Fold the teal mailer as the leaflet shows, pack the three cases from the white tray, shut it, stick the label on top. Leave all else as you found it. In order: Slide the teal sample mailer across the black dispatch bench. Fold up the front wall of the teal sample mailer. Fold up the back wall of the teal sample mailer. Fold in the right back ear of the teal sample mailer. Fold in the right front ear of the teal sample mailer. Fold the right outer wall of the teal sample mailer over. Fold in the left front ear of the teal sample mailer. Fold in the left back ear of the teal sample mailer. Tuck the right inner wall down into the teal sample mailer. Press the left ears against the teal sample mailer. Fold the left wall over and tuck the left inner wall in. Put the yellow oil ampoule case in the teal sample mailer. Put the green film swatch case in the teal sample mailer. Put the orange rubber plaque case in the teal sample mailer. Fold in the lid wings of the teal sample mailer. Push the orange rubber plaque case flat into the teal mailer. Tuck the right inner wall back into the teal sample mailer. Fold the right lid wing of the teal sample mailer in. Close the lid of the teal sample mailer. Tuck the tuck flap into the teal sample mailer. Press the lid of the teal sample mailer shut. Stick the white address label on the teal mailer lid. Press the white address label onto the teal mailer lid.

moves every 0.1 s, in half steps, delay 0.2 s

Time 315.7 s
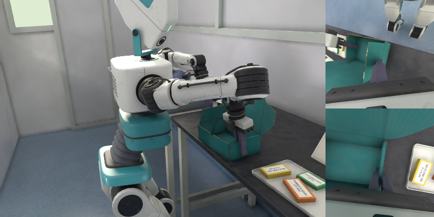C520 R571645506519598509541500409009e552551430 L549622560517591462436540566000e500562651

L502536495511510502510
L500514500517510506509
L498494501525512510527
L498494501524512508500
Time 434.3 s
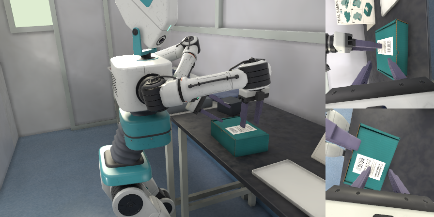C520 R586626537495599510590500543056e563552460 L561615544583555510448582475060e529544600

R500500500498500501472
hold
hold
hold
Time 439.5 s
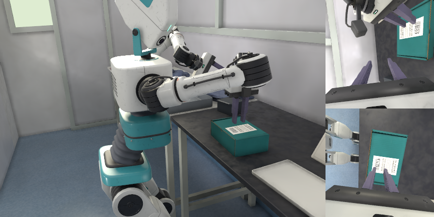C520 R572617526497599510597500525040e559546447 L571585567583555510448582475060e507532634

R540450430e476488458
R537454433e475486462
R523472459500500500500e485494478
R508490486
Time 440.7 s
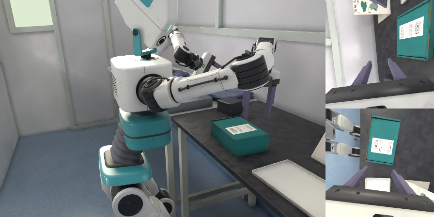C520 R583603507497599510597500525090e552544433 L571585567583555510448582475060e507532634

hold
hold
hold
hold
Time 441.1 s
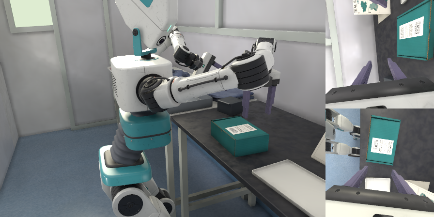C520 R583603507497599510597500525090e552544433 L571585567583555510448582475060e507532634

done
